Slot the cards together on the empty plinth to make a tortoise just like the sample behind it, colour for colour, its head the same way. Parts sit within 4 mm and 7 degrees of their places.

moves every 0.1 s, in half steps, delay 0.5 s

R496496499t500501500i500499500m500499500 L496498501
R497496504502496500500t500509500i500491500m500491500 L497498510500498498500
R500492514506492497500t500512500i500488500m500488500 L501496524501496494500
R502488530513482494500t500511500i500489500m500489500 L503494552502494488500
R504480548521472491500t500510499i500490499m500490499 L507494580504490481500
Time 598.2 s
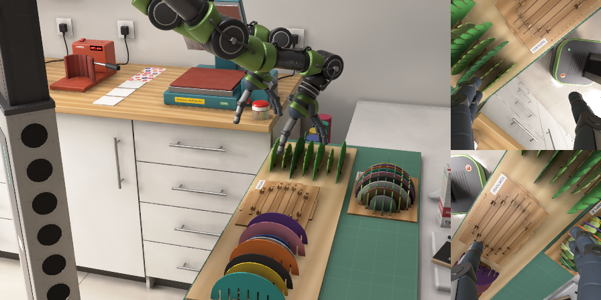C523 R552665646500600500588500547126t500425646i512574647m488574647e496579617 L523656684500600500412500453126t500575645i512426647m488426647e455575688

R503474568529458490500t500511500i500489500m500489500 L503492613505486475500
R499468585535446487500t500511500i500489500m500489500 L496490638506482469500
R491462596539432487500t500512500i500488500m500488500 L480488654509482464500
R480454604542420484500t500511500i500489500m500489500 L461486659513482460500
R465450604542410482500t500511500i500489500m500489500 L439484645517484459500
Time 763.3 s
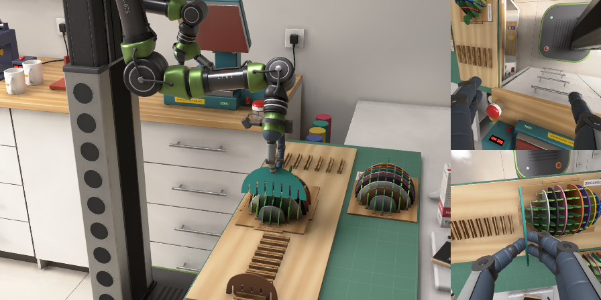C523 R529660604502600505530494595000t500493645i512508647m488508647e448604626 L475644730529595491409531528126t500575645i512426647m488426647e394565752

R506500532503500500500
hold
hold
hold
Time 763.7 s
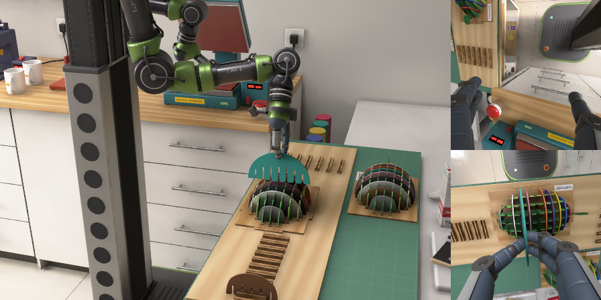C523 R535660626502600507530493595000t500493645i512508647m488507647e453603629 L475644730529595491409531528126t500575645i512426647m488426647e394565752

Rt500517491i500484492
hold
hold
R500500497
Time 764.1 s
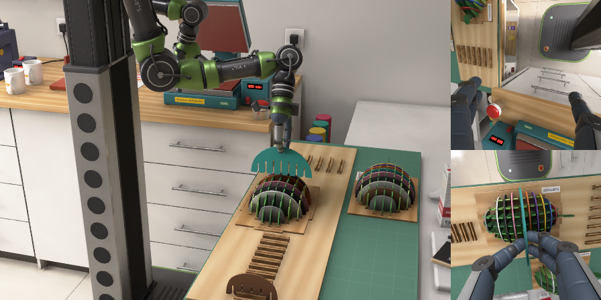C523 R536660631503600508530492595000t500493645i512508647m488507647e455603630 L475644730529595491409531528126t500575645i512426647m488426647e394565752

hold
hold
hold
hold
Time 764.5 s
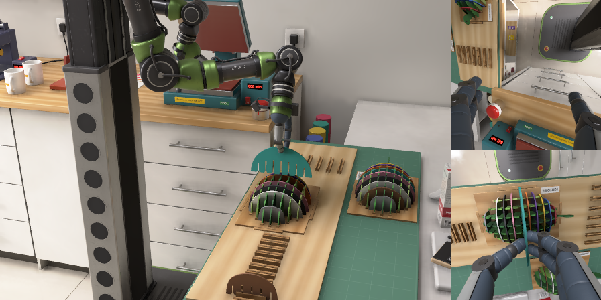C523 R536660631503600508530492595000t500493645i512508646m488507647e455603630 L475644730529595491409531528126t500575645i512426647m488426647e394565752

R498506499
R497514498
R495532496
R497548498
R496560499
R497564500
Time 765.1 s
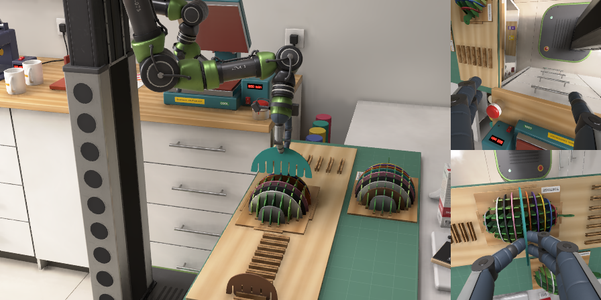C523 R536661631503600508530492595000t500493645i512508646m488507647e455603630 L475644730529595491409531528126t500575645i512426647m488426647e394565752

R499560502
R500554500
R500546500
R498540499
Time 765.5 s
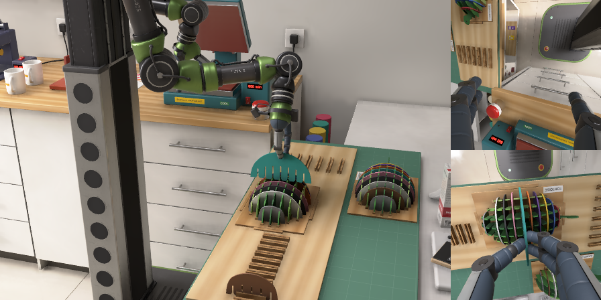C523 R536667631502600508530492595000t500493645i512508646m488507647e455603630 L475644730529595491409531528126t500575645i512426647m488426647e394565752

R498528499
hold
hold
hold
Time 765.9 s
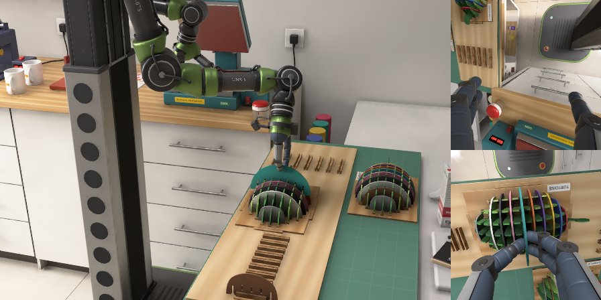C523 R536676631502600508530492595000t500493645i512508646m488507647e456603630 L475644730529595491409531528126t500575645i512426647m488426647e394565752

hold
Rt500509496i500492496m500492496
R498498499t500499500i500499500m500499500
R498496499t500498500i500501500m500501500
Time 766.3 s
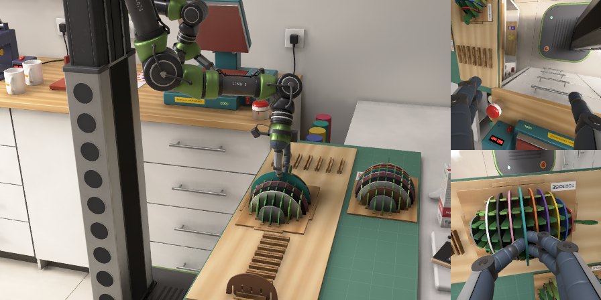C523 R536680631503600508530492595000t500493645i512508646m488507647e457602630 L475644730529595491409531528126t500575645i512426647m488426647e394565752

R498492499t500498500i500503500m500503500
R500484500t500497500i500504500m500504500
R498474499t500494500i500506500m500506500
R495454486i500504500m500504500
R490440467
R484452432
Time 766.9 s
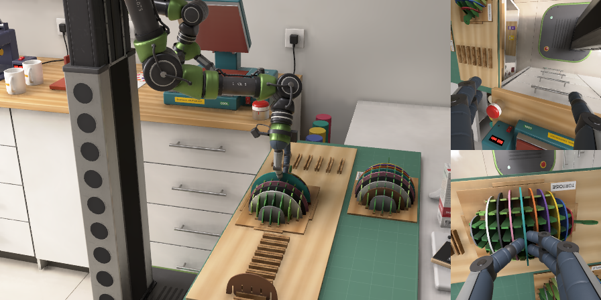C523 R536679631503600508530492595002t500490645i512509647m488509647e456602630 L475644730529595491409531528126t500575645i512426647m488426647e394565752

R475476401499500502500
R470502377496500502500
R468514367
R466520363
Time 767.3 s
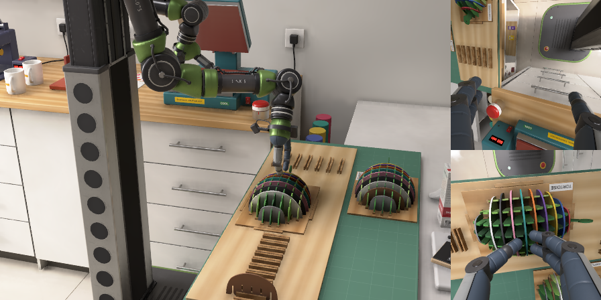C523 R535673629503600508530492595012t500485645i512514647m488514647e455603629 L475644730529595491409531528126t500575645i512426647m488426647e394565752

R466522363494500501500
R467522362
R467522362
R466522363494500501500
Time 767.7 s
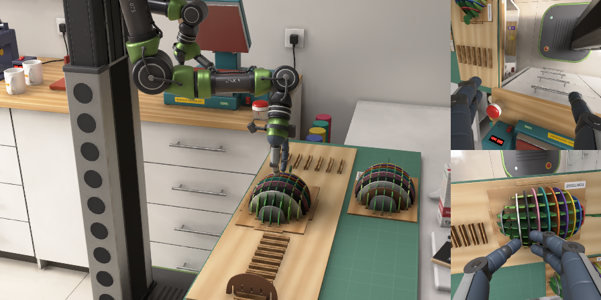C523 R531671612502600507530492595013t500484645i512514647m488514647e450604626 L475644730529595491409531528126t500575645i512426647m488426647e394565752

R466522363
R466520363
R467520362494500501500
R467520362
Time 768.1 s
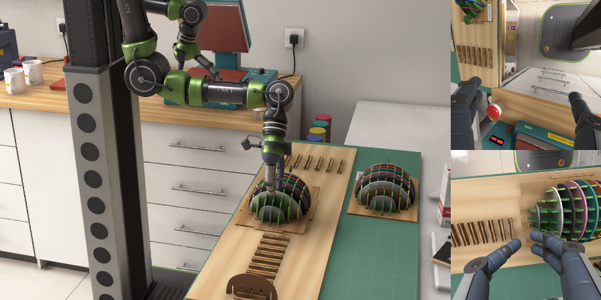C523 R526675591502600506530494595013t500484645i512514647m488514647e448604624 L475644730529595491409531528126t500575645i512426647m488426647e394565752

R468522363494498501500
R468522363
R468522363494500501500
R468520363494500501500
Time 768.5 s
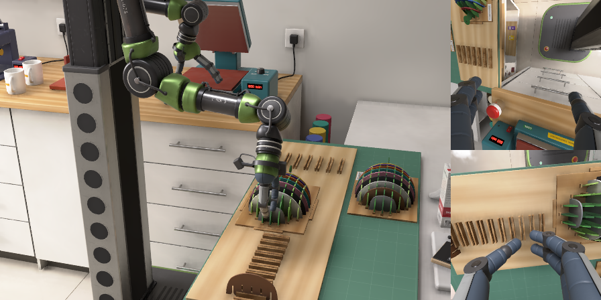C523 R521678569501600505530495595013t500484645i512514647m488514647e449604620 L475644730529595491409531528126t500575645i512426647m488426647e394565752

R469518369
R472516388496500502500
R478512413
R485506446
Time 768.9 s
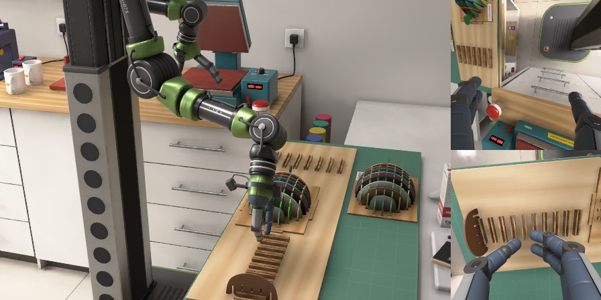C523 R516682548501600503530497595013t500484645i512514647m488514647e454602613 L475644730529595491409531528126t500575645i512426647m488426647e394565752

R492502474497500500500
hold
hold
hold
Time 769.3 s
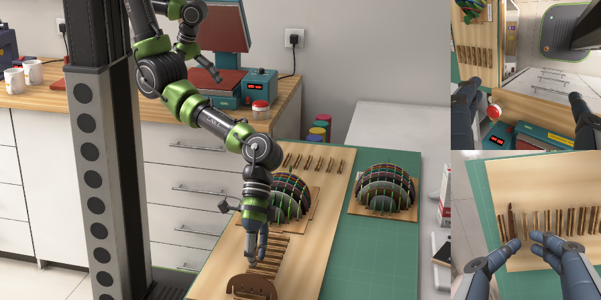C523 R511685529500600501530499595013t500484645i512514647m488514647e460599602 L475644730529595491409531528126t500575645i512426647m488426647e394565752

hold
hold
hold
R500510503
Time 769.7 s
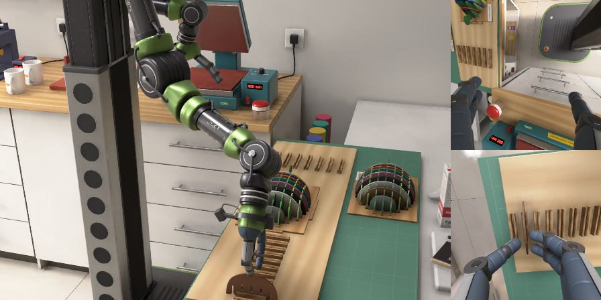C523 R510685526500600500530500595013t500484645i512514647m488514647e460598600 L475644730529595491409531528126t500575645i512426647m488426647e394565752

R500522503498500499500
R500530503
R500530503
R500522503
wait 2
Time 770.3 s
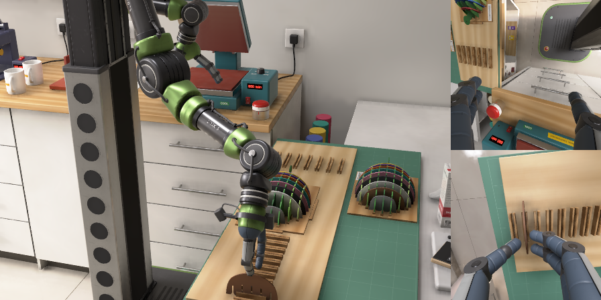C523 R511686526500600500530500595013t500484645i512514647m488514647e461597600 L475644730529595491409531528126t500575645i512426647m488426647e394565752

hold
R499498502
hold
hold
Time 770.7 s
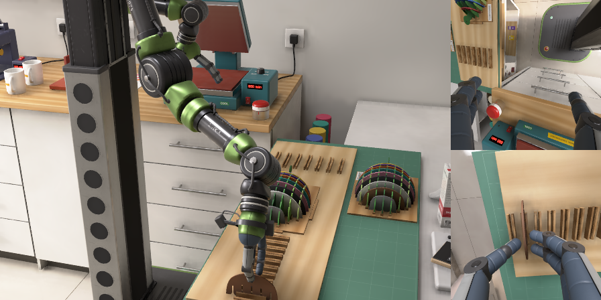C523 R511690526500600500530500595013t500484645i512514647m488514647e462597599 L475644730529595491409531528126t500575645i512426647m488426647e394565752

hold
Rt500505500i500495500m500494500
R498498499
Rt500505500i500495500
Rt500505500i500495500m500494500
Rt500505500i500495500m500495500
R499496502t500501500i500497500m500498500
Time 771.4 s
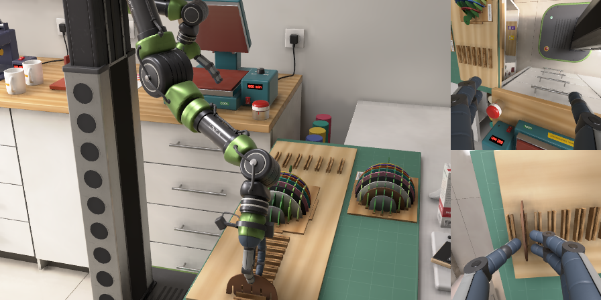C523 R511691526500600500530500595011t500485645i512514647m488513647e462597599 L475644730529595491409531528126t500575645i512426647m488426647e394565752

R499486502t500507496i500495497m500494496
R501474506t500514492i500490495m500489494
R505462526t500519489i500487493m500485492
R510456553501500498500t500517491
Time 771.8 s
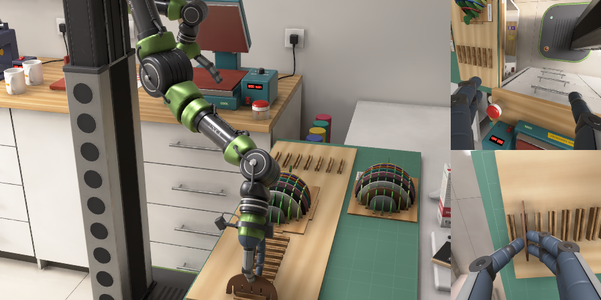C523 R511691526500600500530500595000t500490646i512508647m488508648e462597599 L475644730529595491409531528126t500575645i512426647m488426647e394565752

R516460588503500500500i500486493
R523466613504500498500
R525472629
R528476635504500498500
